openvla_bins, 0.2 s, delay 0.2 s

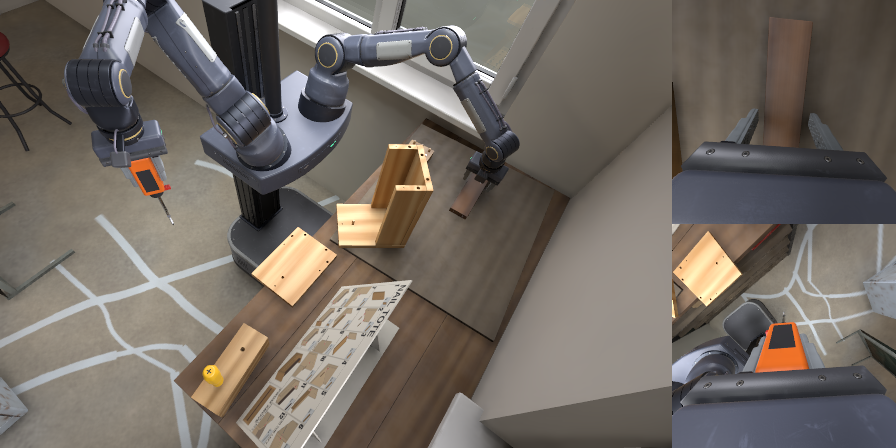R -384 -97 748, -10 53 84, -92 28 -28, 42. L 475 -140 1228, 6 34 94, 82 52 -24, 72. Base. Camera 970, 9 -53 -84

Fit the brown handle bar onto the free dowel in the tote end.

128 128 128 128 128 128 74 128 131 133 128 128 128 168 128 128 128
